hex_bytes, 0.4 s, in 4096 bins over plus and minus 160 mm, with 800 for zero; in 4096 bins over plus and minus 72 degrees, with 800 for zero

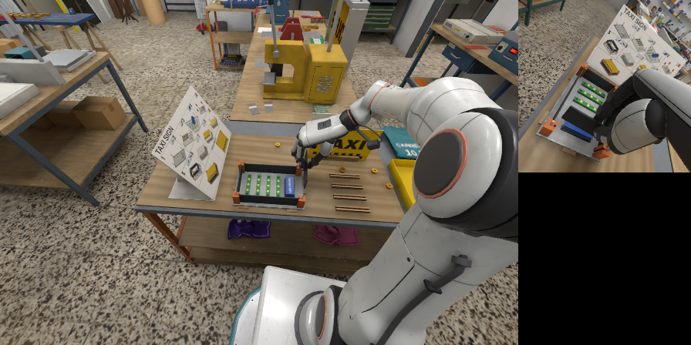R 170 534 473, -5 100 1, -99 -5 15, 0, tips 21 56 176, 34 75 178, 8 76 177, -14 60 80, -31 60 72. Base. Head 11 51. Camera 708, 0 78 63, 100 0 0

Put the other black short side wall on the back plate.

7FC8069EA7F67FF79DFFF7F48008098037F47F480581080E800800800800800800800800800800800
